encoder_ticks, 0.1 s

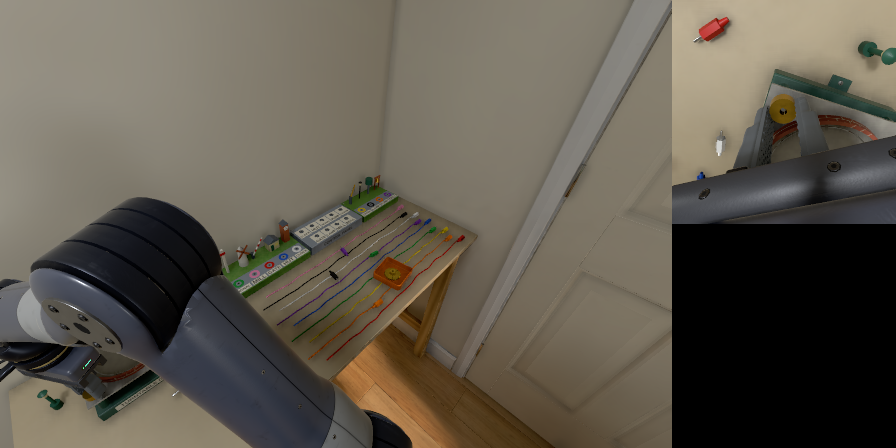R joints -33 37 77 0 66 -96, 475 268 868, 0 1 -100, 79 62 1, 24. Torso joints 390. Base. Camera 5 97 1428, 59 -52 -62, -66 -75 0
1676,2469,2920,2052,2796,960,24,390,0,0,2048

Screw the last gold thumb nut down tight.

1676,2470,2918,2055,2797,1294,14,390,0,0,2048
